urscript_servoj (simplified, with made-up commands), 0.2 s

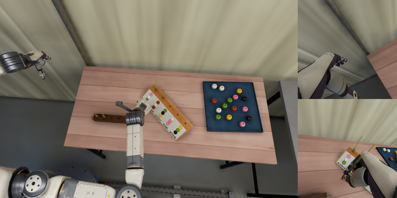R joints 89 102 -95 104 74 -45 49, 465 -570 125, 18 24 -95, 82 -57 1, 0, tips 15 40 125, 16 54 126, 7 44 68, -10 41 60, -21 40 55. L joints 109 -1 -89 69 -107 85 -109, 615 -108 306, 0 0 -100, -100 0 0, 96, tips 15 12 123, 21 -106 124, 4 -106 125, -13 -107 122, -28 -104 102. Torso joints 642. Base. Camera 56 -646 1151, 41 2 -91, 0 -100 -2
right: servoj([1.5513, 1.7833, -1.6647, 1.8213, 1.2961, -0.7793, 0.8581])
right: rq_move(255)
right: set_thumb([0.015, 0.040, 0.125])
right: set_index([0.016, 0.054, 0.126])
right: set_middle([0.007, 0.044, 0.068])
right: set_ring([-0.010, 0.041, 0.060])
right: set_little([-0.021, 0.040, 0.055])
left: servoj([1.9089, -0.0142, -1.5600, 1.2050, -1.8644, 1.4757, -1.9097])
left: rq_move(0)
left: set_thumb([0.015, 0.012, 0.123])
left: set_index([0.021, -0.106, 0.124])
left: set_middle([0.004, -0.106, 0.125])
left: set_ring([-0.013, -0.107, 0.122])
left: set_little([-0.028, -0.104, 0.102])
set_torso([0.642])
set_base([0.000, 0.000, 0.0000])

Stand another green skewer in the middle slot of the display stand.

right: servoj([1.5738, 1.7448, -1.6720, 1.6729, 1.3010, -0.7921, 0.8587])
right: set_thumb([0.015, 0.046, 0.123])
right: set_index([0.017, 0.047, 0.124])
right: set_middle([0.007, 0.044, 0.069])
left: servoj([1.9091, -0.0147, -1.5597, 1.2033, -1.8639, 1.4760, -1.9111])
